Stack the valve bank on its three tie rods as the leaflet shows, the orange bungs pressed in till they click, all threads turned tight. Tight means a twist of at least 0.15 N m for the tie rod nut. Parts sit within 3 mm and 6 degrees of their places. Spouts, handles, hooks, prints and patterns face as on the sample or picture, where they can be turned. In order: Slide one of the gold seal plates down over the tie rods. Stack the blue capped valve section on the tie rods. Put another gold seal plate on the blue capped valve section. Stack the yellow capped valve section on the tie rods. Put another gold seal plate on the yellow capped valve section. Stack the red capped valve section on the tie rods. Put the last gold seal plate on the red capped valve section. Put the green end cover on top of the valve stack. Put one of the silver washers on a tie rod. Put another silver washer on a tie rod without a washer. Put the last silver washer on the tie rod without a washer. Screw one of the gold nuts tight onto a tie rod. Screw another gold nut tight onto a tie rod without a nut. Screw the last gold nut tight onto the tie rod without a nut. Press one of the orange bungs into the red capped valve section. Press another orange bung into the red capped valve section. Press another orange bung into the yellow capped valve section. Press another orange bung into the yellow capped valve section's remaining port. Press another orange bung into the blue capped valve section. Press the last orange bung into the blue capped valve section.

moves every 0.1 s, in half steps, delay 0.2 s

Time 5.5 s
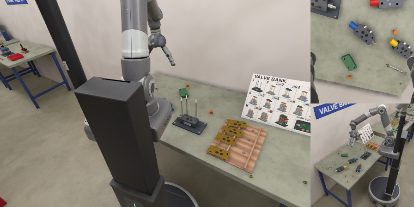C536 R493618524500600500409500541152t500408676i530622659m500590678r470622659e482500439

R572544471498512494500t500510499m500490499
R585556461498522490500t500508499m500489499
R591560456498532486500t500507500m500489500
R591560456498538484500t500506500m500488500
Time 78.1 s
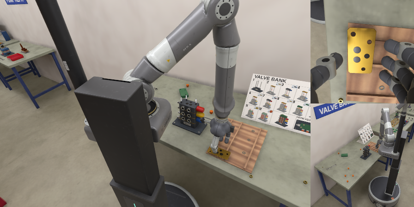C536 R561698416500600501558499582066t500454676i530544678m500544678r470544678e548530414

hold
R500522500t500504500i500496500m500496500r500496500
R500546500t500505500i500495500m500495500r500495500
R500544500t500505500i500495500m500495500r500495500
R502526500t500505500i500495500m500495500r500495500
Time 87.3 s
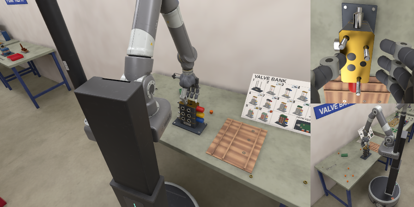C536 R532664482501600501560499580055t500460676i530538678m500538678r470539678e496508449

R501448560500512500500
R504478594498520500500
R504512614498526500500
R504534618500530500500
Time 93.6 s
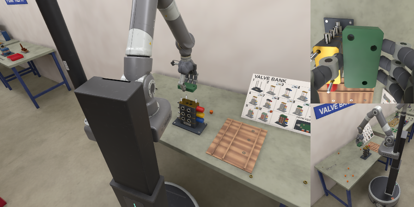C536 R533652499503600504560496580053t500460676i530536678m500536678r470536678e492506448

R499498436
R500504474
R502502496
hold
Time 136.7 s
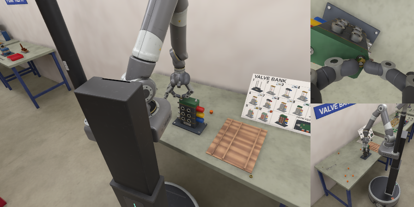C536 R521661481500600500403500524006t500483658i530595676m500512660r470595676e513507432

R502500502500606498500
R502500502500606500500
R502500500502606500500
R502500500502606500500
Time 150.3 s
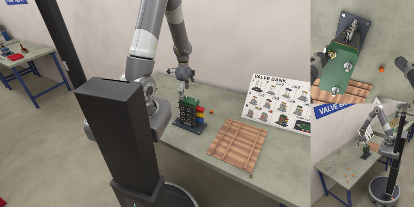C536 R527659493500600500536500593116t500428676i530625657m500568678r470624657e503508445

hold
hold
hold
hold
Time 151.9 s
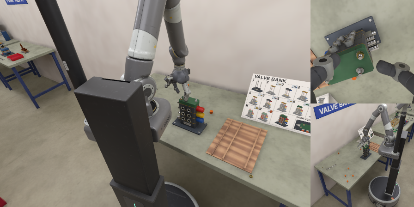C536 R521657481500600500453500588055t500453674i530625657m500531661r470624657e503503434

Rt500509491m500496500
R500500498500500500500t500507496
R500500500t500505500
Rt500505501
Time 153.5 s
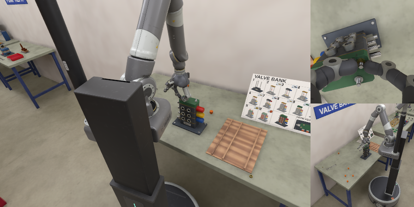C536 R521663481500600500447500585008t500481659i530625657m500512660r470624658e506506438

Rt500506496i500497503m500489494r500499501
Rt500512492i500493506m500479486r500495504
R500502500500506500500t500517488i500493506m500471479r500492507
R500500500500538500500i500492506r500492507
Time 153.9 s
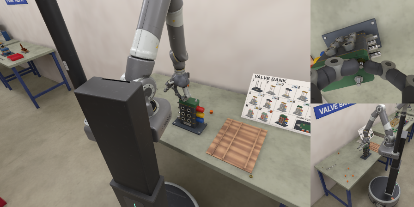C536 R521663481500600500447500585006t500483659i530624658m500512661r470623658e506506438

R502500502500572500500t500518488i500492506r500492506
R502500502500586500500i500492506r500492506
R502500500500588498500i500492505m500471479r500493505
R502502500500588498500i500492505r500494504
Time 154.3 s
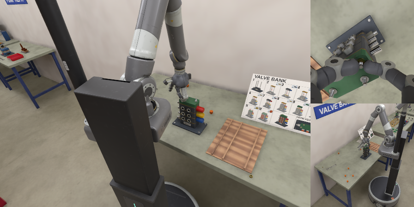C536 R521663481500600500481500598005t500483659i530614666m500512661r470613666e504506439

R502502500500582500500i500492505r500498501
R502500500500552500500i500492505r500498501
Ri500493504r500497502
R500502500i500496502r500496502
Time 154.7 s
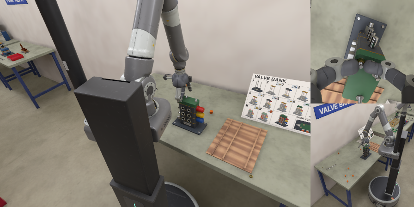C536 R521663481500600500542500591005t500483659i530604672m500512661r470607671e500505443

hold
Rt500514491i500499500m500477485r500499500
Rt500505498i500501500m500491496r500502499
Rt500499500m500501500
Rt500498500m500502500
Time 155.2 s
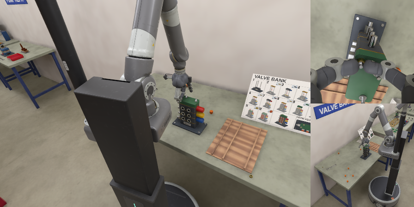C536 R521663481500600499544500590005t500483659i530598675m500512661r470603672e499505443

Rt500496500m500504500
Rt500495500m500505500
Ri500511493m500506500r500509494
Rt500499499i500517489r500513491
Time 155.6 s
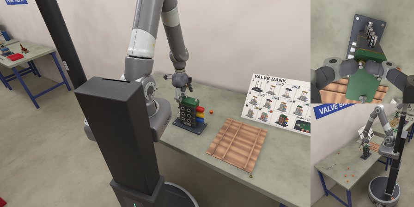C536 R521663481500600499544500590010t500480659i530600675m500514661r470605672e499506443

Ri500514490m500502499r500512491
Ri500511492r500510492
Rt500501500i500509492r500508493
Ri500508493
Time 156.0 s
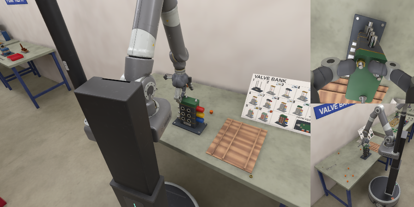C536 R521663481500600499544500590017t500478658i530615665m500519660r470617663e499506443

Ri500504496
Ri500503497
hold
R500500500500494500500i500503497
R500500500500460500500i500503497
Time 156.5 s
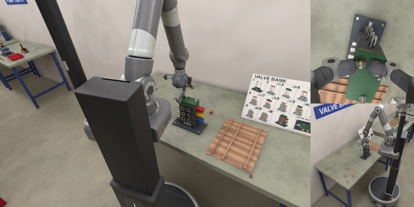C536 R521663481500600499544500590016t500479658i530619662m500519660r470624657e499506443

R498500500500422500500i500503497
R498500498500408500500i500503497
R500500498500406502500i500504496
R500500500500406502500
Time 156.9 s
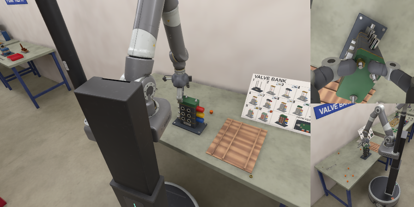C536 R521663481500600500515500599016t500479658i530617664m500519660r470624657e501506442

R500500500500412500500i500506495
R498500500500446500500
R498500500500482500500
Ri500505496
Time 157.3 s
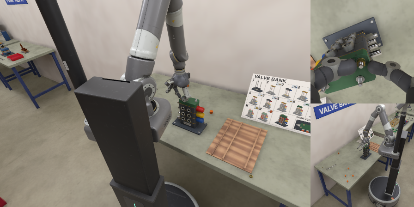C536 R521663481500600500446500584016t500479658i530616665m500519660r470624657e506506438

Ri500505496
Rt500504500i500506494m500496501
Rt500505500m500495500
Rt500505500m500495500
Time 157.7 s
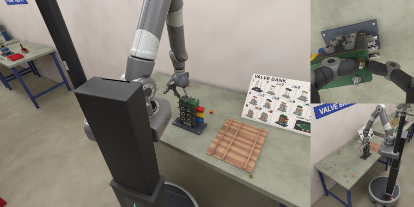C536 R521663481500600500440500580016t500479658i530620661m500519660r470624657e507506438

Rt500504500m500495500
Rt500499500m500495500
R500500500m500495500
Rt500503498i500505496m500495497r500499501
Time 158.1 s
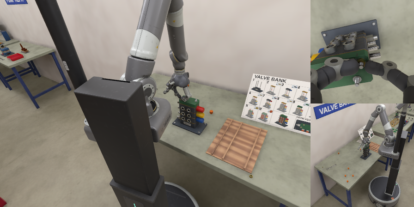C536 R521663481500600500440500580007t500483658i530619662m500513660r470624657e507506438

Ri500503497m500496497r500497503
R502500498500504500500t500505498i500502498m500496497r500495504
R500500500500518500500t500505498i500500499m500494497
R500500500500530500500i500501499m500493496r500497502
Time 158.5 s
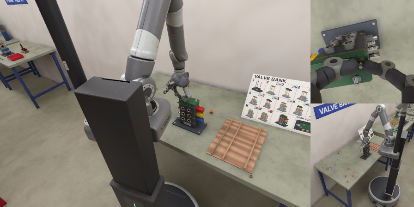C536 R521663481500600500440500580006t500483658i530620661m500512660r470624658e507506438

R500500500502522500500t500505497m500492496r500496503
hold
Rt500507497i500502498m500490495r500496503
Rt500507496m500489494r500496503
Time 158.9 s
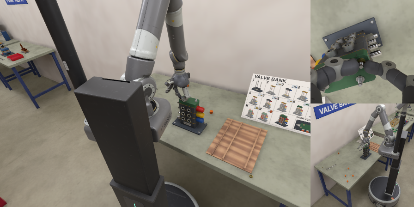C536 R521663481500600500453500588007t500483659i530616664m500513661r470618662e506506438

Rt500505497i500502498m500491495r500498502
Rt500502499i500503498m500497499r500501500
Rt500499500i500503498m500501500r500502498
Rt500497500m500502500
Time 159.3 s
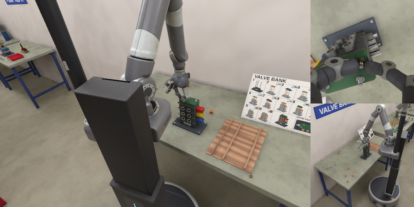C536 R521663481500600501453500588006t500483659i530613667m500513661r470614665e506506438

Rt500496500m500504500r500503497
Rt500495500m500505500r500504497
Rt500498500i500504496m500504500r500508494
Ri500506495r500506495
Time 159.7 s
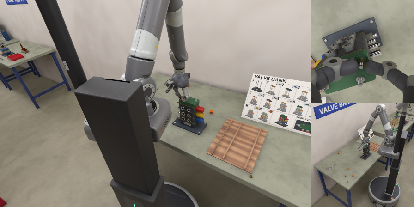C536 R521663481500600501453500588010t500481659i530616665m500514661r470612667e506506438

Rt500501499i500507494r500505496
Ri500505495r500506495
Ri500503497r500506495
hold
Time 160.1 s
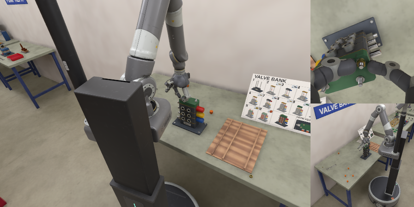C536 R521663481500600501453500588016t500479658i530621660m500518661r470619662e506506438

Rm500500499
R500500500500498500500i500501499
R500500500500482500500
R500500500498466500500
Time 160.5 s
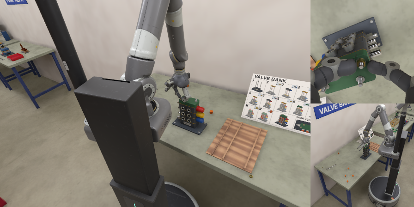C536 R521663481500600501453500588016t500479658i530624657m500518660r470624658e506506438

R500500500498474500500
hold
hold
Rt500504500m500496500
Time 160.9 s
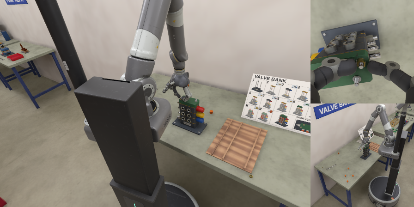C536 R521663481500600500438500579016t500479658i530625657m500518660r470624658e507506438

R500498500t500505500m500495500
hold
Rt500504500m500495500
Rt500499500m500495500
R500500502m500495500
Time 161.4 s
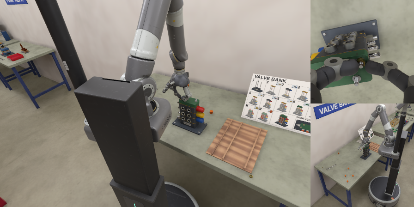C536 R521663481500600500439500579008t500483658i530625657m500514660r470624658e507506438

Rt500503498i500499501m500495497
R500500500500502500500t500511494i500495504m500486490r500497503
R502500500500518500500t500517490i500493506m500477483r500493506
R500500500500530500500t500518488i500492506m500474480r500491508
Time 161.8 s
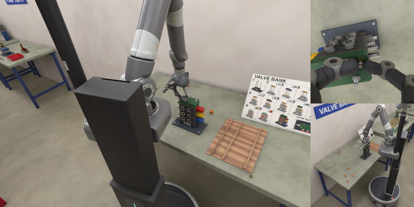C536 R521663481500600500439500579006t500482658i530624657m500511661r470624658e507506438

R500500500500522500500t500519488i500492506m500472480r500492506
Ri500492506r500491506
Ri500492505r500494504
Ri500492505
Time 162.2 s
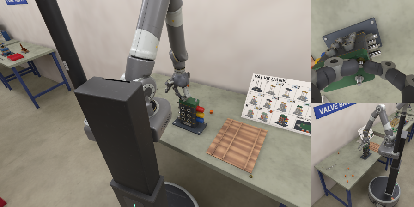C536 R521663481500600500451500587006t500483658i530616664m500512661r470615665e506506438

R500502500500506500500i500492505m500472479
R500502500500526500500i500492505r500503498
R500500500500542500500i500492504
R500500500500532500500i500491504
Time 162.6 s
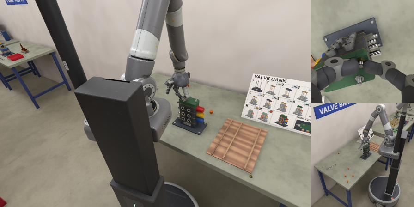C536 R521662481500600500452500588006t500483659i530606670m500512661r470604673e506506438

hold
hold
R500502500500526500500
R502502502500544500500
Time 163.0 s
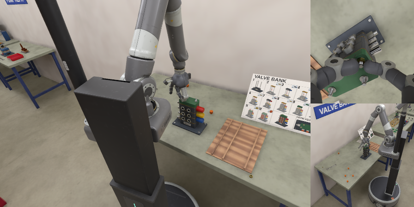C536 R521662481500600499470501595006t500483659i530596675m500512661r470604673e504506439

R502502502500532500500
hold
R500502500
hold
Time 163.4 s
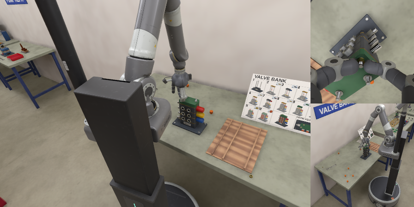C536 R521662481500600499490501599007t500482659i530595675m500512661r470604673e503506440

Rt500515491m500477485r500503498
Rt500505497m500491496r500501499
Rt500499500m500501500r500501500
R500502500t500498500m500502500
Rt500496500m500504500r500502499
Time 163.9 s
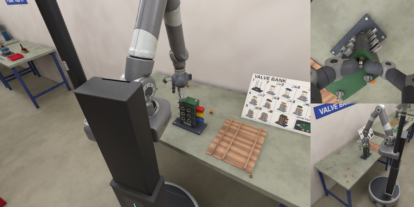C536 R521662481500600499491501600007t500482659i530595675m500512661r470603673e503506440

Rt500495500m500505500
Rt500497499i500513493m500505499r500510493
Rt500499499i500520489r500514490
Rt500501499r500511492
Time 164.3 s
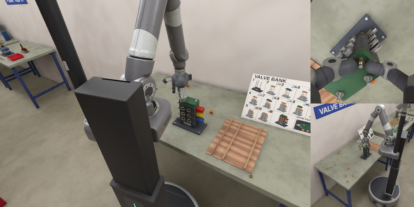C536 R521663481500600499491501600013t500479659i530595675m500516661r470604673e503506440

Ri500516489r500510492
Ri500511492r500508493
Ri500508493r500507494
R500498500i500504496
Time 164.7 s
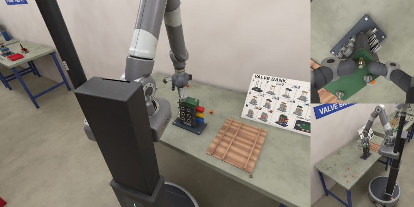C536 R521663481500600499491501600017t500479658i530616664m500519660r470617663e503506440

R500492500i500502498r500502498
R500484500
R500474500
R500470500
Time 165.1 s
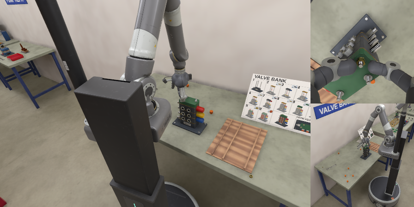C536 R521662481500600499491501600017t500479658i530624657m500519660r470624658e502505440

R500480500
hold
hold
hold
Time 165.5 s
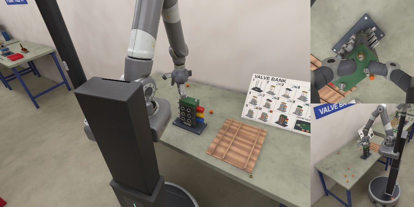C536 R521657481500600500491500600017t500479658i530625657m500519660r470624657e500503436

hold
R502484496500502500500t500494500m500506500
R508468490
R521462466500508500500
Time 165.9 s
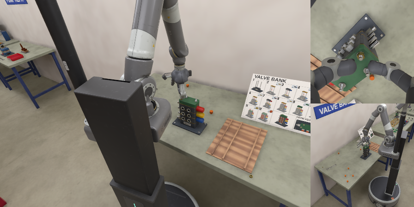C536 R521657481500600499491501600017t500479658i530625657m500519660r470624657e500503436

R541466439500516500500
R559486417500528500500
R566510401500540500500
R570528399500548500500
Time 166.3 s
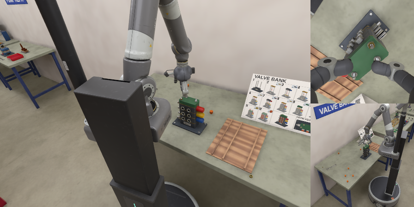C536 R526649474500600500498500600028t500474658i530625657m500525660r470624657e496499427

R568536399500550500500
R566544399498550500500
R566548401498550500500
R566550403498550498500
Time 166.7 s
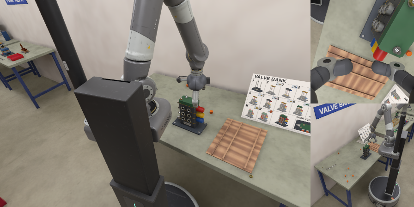C536 R541654452500600501532499595028t500473658i530625657m500525660r470624657e502499422

R566552405498550498500
R566556405498550498500
R564558405500550498500
R564560407500550498500
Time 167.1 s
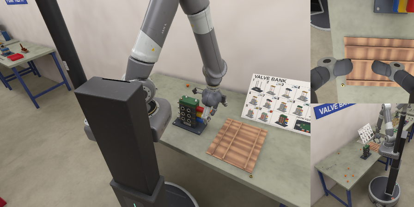C536 R555665430499600500566500576028t500473658i530625657m500525660r470624657e517506419

R562560407498550498500
R562562409498550498500
R562564411500550498500
R560568411500550498500
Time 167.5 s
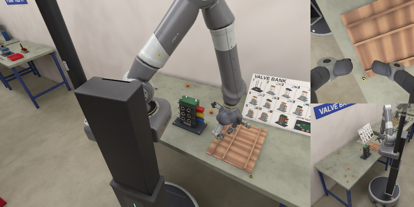C536 R570678409499600500589501545028t500473658i530625657m500525660r470624657e535517411

R558570413500546498500
R557572417500538498500
R553572425500528498500
R537558447500514498500
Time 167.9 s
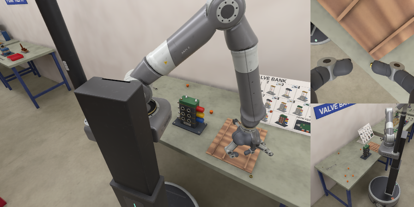C536 R583694389499600500600501508028t500473658i530625657m500525660r470624657e550532400

R520538474498504498500
R508516494
hold
hold
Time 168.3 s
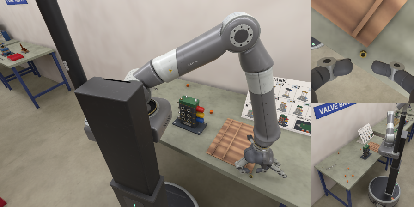C536 R591706377499600500600501495028t500473658i530625657m500525660r470624657e558546392

hold
R500524502500504500500t500505500m500496500
R502544502500506498500t500506500m500495500
R502542500500504498500m500495500
